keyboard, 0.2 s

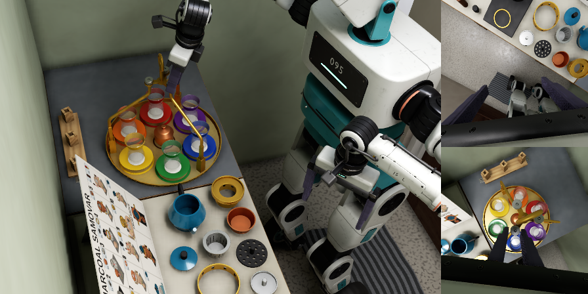R -72 1079 1130, -23 97 7, 29 0 96, 28. L 318 1094 750, 0 100 0, -83 0 55, 128. Base. Camera 1352, 4 76 65, 100 -5 0

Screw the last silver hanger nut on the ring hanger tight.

R> w4 q25
